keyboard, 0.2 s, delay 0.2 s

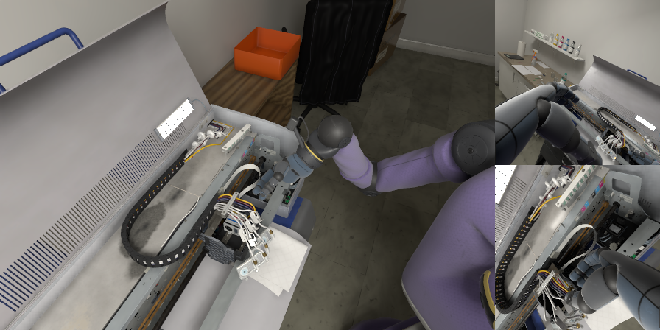R 36 561 460, -65 29 -70, -23 80 55, 18, tips 16 23 106, 26 57 106, 7 57 106. L 238 311 67, -39 46 80, 89 -4 45, 83, tips 17 11 104, 26 -92 107, 7 -92 107. Camera 585, 0 72 70, 100 0 0

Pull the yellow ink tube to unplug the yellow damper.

R> a5 f5 s3 e1
